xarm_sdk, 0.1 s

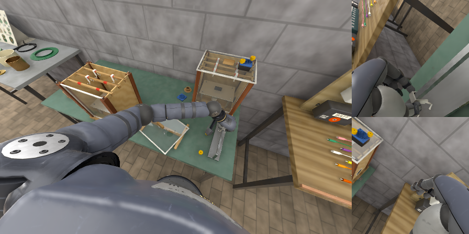R 496 -355 1274, 0 0 -100, 100 0 0, 96, tips 15 -12 123, 21 106 124, 4 106 125, -13 107 122, -28 104 102. L 515 -121 810, 30 -1 -95, 6 100 0, 6, tips 15 -32 125, 15 -63 126, 7 -43 74, -10 -40 66, -21 -39 59. Base. Head 21 56. Camera 116 25 1418, 52 20 -83, 36 -93 0
right.set_servo_cartesian([496.4, -355.3, 1273.9, -180.0, 0.0, 90.0])
right.set_gripper_position(850)
right.move_thumb(15.0, -12.1, 123.1)
right.move_index(21.1, 105.7, 124.2)
right.move_middle(4.0, 106.3, 125.3)
right.move_ring(-12.5, 106.7, 121.6)
right.move_little(-28.1, 104.4, 102.2)
left.set_servo_cartesian([515.0, -121.3, 810.0, 179.8, 17.7, 176.8])
left.set_gripper_position(57)
left.move_thumb(14.7, -31.7, 125.3)
left.move_index(15.4, -63.1, 125.7)
left.move_middle(6.7, -43.3, 74.1)
left.move_ring(-9.7, -40.1, 65.6)
left.move_little(-21.4, -39.0, 59.5)
base.move(0.0, 0.0, 0.0)
head.move(20.9, 56.4)

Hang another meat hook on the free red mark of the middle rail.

right.set_servo_cartesian([496.4, -355.3, 1273.8, -180.0, 0.0, 90.0])
right.move_thumb(14.9, -12.0, 123.1)
left.set_servo_cartesian([515.2, -121.4, 809.9, 179.8, 17.7, 176.7])
left.set_gripper_position(36)
left.move_thumb(14.9, -31.9, 124.1)
left.move_index(15.4, -57.1, 125.7)
left.move_middle(6.6, -43.4, 73.6)
left.move_ring(-9.8, -40.2, 64.9)
left.move_little(-21.2, -39.2, 59.4)
head.move(20.8, 56.4)
